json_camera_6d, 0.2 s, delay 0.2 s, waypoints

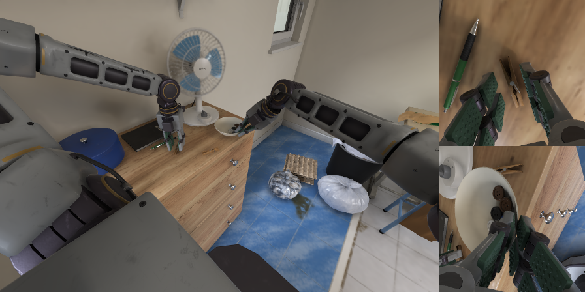R 93 -66 660, -45 36 82, 61 80 -2, 6. L -177 -10 671, -1 76 65, 100 6 -6, 32. Camera 454, 0 -77 -64
{"right": {"position": [0.093, -0.066, 0.660], "rotation": [0.654, -0.487, 0.579, 0.606, 0.795, -0.015], "gripper": 0.006}, "left": {"position": [-0.177, -0.010, 0.671], "rotation": [0.085, -0.647, 0.758, 0.996, 0.065, -0.056], "gripper": 0.032}}

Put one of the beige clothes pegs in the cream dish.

{"right": {"position": [0.093, -0.067, 0.660], "rotation": [0.654, -0.487, 0.579, 0.605, 0.796, -0.014], "gripper": 0.000}, "left": {"position": [-0.177, -0.002, 0.677], "rotation": [0.084, -0.648, 0.757, 0.996, 0.064, -0.056], "gripper": 0.032}}
